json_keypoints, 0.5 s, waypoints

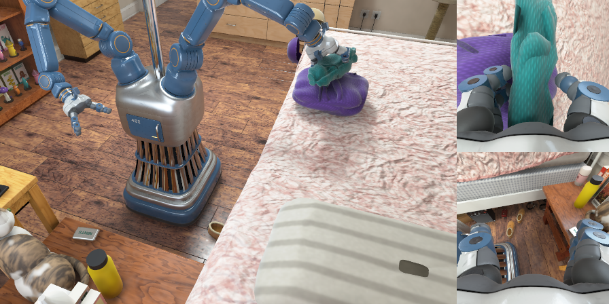R 412 -53 336, 21 85 -48, 96 -27 -5, 115, tips 0 -72 116, 15 70 117, -15 70 117. L 79 765 556, -40 56 -73, 24 83 51, 60, tips 0 43 115, 15 -37 118, -15 -42 118. Camera 1193 790 1084, -70 -26 -67, -34 94 0
{"right": {"points": [387.0, -155.1, 392.7, 347.6, -34.8, 338.9, 477.2, -70.5, 332.3], "thumb": [0.0, -71.6, 115.8], "index": [15.3, 70.4, 117.4], "middle": [-15.3, 70.4, 117.4]}, "left": {"points": [126.6, 698.3, 643.3, 88.4, 798.6, 576.3, 69.4, 732.3, 535.7], "thumb": [0.0, 42.9, 114.7], "index": [15.1, -37.2, 117.7], "middle": [-15.5, -42.3, 118.3]}}

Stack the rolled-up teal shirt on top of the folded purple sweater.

{"right": {"points": [387.2, -155.3, 392.6, 347.7, -35.0, 338.8, 477.3, -70.7, 332.2]}, "left": {"points": [127.5, 697.7, 648.0, 93.7, 813.6, 590.7, 65.6, 716.0, 530.9], "thumb": [0.0, 63.7, 114.8], "index": [15.4, -61.1, 115.8], "middle": [-14.8, -61.6, 115.8]}}
